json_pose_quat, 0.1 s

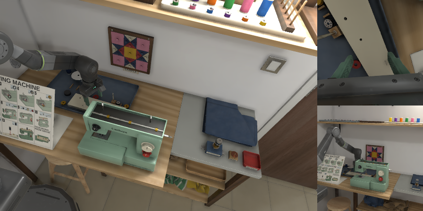R 602 -225 74, 0 0 -100, -93 36 0, 78. Base. Camera -12 -621 892, 64 5 -77, 22 -97 12
{"arm": {"position": [0.602, -0.225, 0.074], "rotation": [0.002, -0.564, 0.825, 0.000], "gripper": 0.078}, "base": [0.000, 0.000, 0.000]}

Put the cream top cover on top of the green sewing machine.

{"arm": {"position": [0.602, -0.232, 0.074], "rotation": [0.002, -0.658, 0.753, 0.001], "gripper": 0.098}}
